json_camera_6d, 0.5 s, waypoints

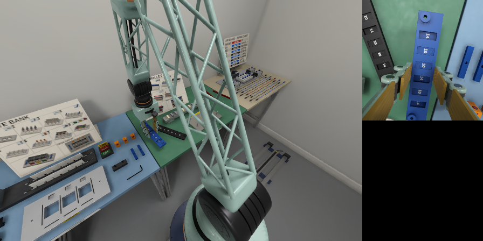R -191 74 824, 0 69 72, -75 48 -46, 47. Camera 717, 0 -70 -71
{"arm": {"position": [-0.191, 0.074, 0.824], "rotation": [0.664, 0.540, -0.517, -0.748, 0.476, -0.463], "gripper": 0.047}}

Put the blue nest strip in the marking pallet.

{"arm": {"position": [-0.080, 0.023, 0.835], "rotation": [0.911, 0.294, -0.288, -0.412, 0.652, -0.636], "gripper": 0.036}}
